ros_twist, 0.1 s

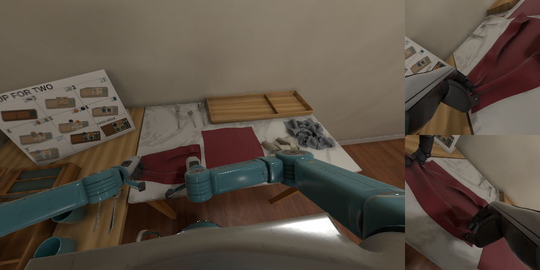R 344 1 854, 0 0 -100, 100 0 0, 11, tips 15 35 124, 21 61 125, 4 62 125. L 376 219 855, 1 0 -100, -100 0 -1, 2, tips 16 -43 120, 20 -58 123, 4 -61 123. Base. Camera 126 -9 1402, 60 -8 -79, -13 -99 0

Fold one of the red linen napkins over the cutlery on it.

right_twist: {linear: {x: 0.000, y: 0.000, z: 0.000}, angular: {x: 0.00, y: 0.00, z: 0.00}}
right_gripper: {position: 0.014}
right_thumb: {thumb_x: 0.000, thumb_y: 0.000, thumb_z: 0.000}
right_index: {index_x: 0.000, index_y: 0.000, index_z: 0.000}
right_middle: {middle_x: 0.000, middle_y: 0.000, middle_z: 0.000}
left_twist: {linear: {x: 0.000, y: 0.000, z: 0.000}, angular: {x: 0.00, y: 0.00, z: 0.00}}
left_gripper: {position: 0.008}
left_thumb: {thumb_x: -0.003, thumb_y: 0.014, thumb_z: 0.004}
left_index: {index_x: 0.000, index_y: 0.000, index_z: 0.000}
left_middle: {middle_x: 0.000, middle_y: 0.000, middle_z: 0.000}
cmd_vel: {linear: {x: 0.000, y: 0.000}, angular: {z: 0.00}}
